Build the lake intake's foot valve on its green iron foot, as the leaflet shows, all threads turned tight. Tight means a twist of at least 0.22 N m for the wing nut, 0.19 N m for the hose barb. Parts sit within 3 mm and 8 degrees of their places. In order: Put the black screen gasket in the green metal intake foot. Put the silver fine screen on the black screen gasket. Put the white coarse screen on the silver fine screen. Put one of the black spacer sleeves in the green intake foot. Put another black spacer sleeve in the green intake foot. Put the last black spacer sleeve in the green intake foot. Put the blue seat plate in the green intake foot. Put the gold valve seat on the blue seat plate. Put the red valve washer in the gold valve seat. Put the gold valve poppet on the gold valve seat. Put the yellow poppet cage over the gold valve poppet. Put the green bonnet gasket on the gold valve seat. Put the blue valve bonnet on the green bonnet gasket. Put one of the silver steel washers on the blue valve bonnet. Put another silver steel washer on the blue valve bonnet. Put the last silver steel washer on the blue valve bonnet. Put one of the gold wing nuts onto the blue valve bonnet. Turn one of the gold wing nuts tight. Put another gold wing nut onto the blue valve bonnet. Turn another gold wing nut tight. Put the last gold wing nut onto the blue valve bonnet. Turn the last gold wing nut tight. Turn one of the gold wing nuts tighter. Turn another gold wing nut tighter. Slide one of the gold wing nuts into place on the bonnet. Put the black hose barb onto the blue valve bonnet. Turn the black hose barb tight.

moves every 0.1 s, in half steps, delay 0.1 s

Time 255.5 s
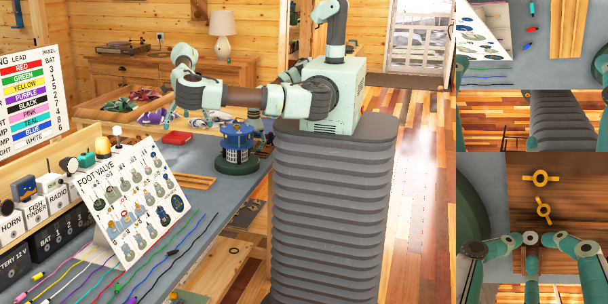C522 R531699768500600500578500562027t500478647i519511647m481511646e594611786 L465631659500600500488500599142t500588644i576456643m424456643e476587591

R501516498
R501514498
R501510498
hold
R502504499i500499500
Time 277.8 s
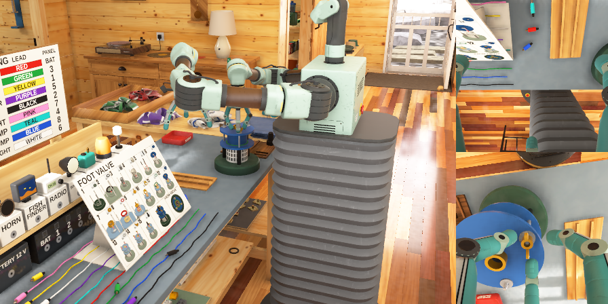C522 R512656717501600500419501441042t500470647i525515646m475514647e555617769 L465631659500600500488500599142t500588644i576456643m424456643e476587591

R509498505500356500500
R507498506500354500500
R503496505498354499500
R501496502498354499500
R502498501500354500500
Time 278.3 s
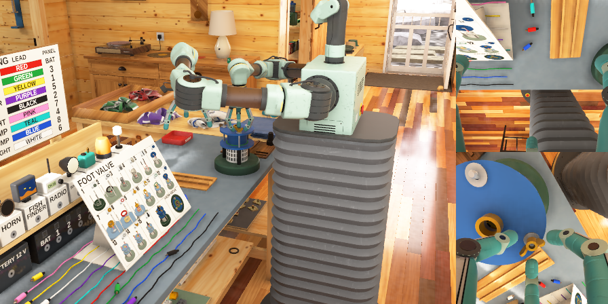C522 R513656718500600500513500401042t500471646i525515646m475514647e557607772 L465631659500600500488500599142t500588644i576456643m424456643e476587591

R502498499500354500500
R502498499500354500500
R502496499500356500500
R502496499500356500500
R502496499500354500500
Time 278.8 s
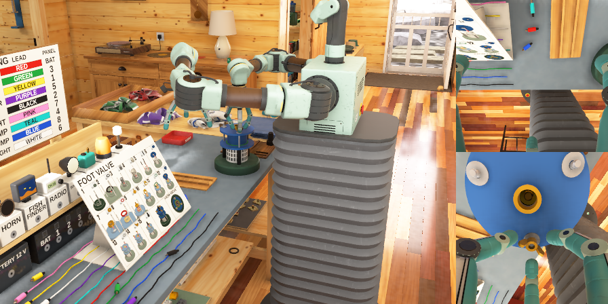C522 R513656718500600500597500474042t500471646i525515646m475514647e557597773 L465631659500600500488500599142t500588644i576456643m424456643e476587591

R501498498500354500500
R501498498500354500500
R501498498500354500500
R502496499498354499500
R502496499498354499500
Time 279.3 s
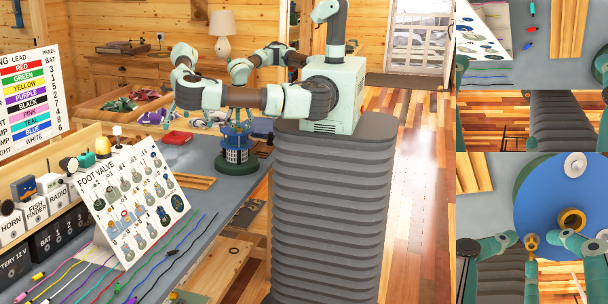C522 R513657718500600500569500573042t500471646i525515646m475514647e557589772 L465631659500600500488500599142t500588644i576456643m424456643e476587591

R502496499500354500500
R502498499500354500500
R502498499500354500500
R502498499500354500500
R502498499500354500500
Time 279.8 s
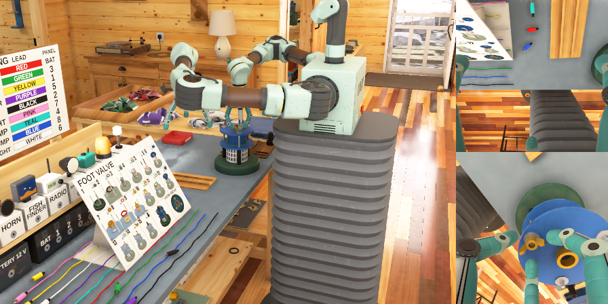C522 R513656718500600500479500598042t500471646i525515646m475514647e557584772 L465631659500600500488500599142t500588644i576456643m424456643e476587591

R500496500500354500500
R500498500500354500500
R498496501500354500500
R498498501500362500500
R498496501500402500500
